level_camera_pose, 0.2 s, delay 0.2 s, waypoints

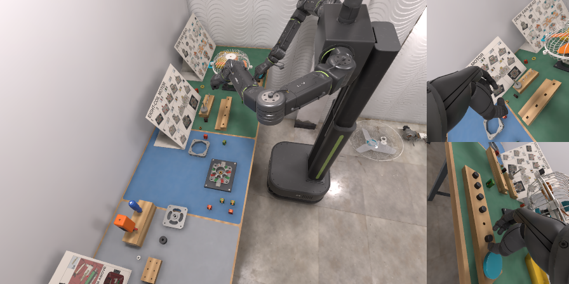R 205 1079 1239, -13 98 17, -90 -4 -44, 26, tips 13 20 104, 20 58 105, 5 59 105, -8 34 56, -18 33 50. L -42 816 890, 6 99 13, 89 0 -46, 12, tips 14 -22 90, 15 -56 92, 5 -37 62, -8 -34 55, -18 -34 49. Base. Camera 1127, -8 82 57, 100 9 0
R551770560487598517410496456026t500500500i500500500m500500500r500500500l500500500 L489704473506599513589500454012t500500500i500500500m500500500r500500500l500500500 B500500500

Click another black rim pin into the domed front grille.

R551773560487598517410496456025r500500499 L489704472506599513589500454011
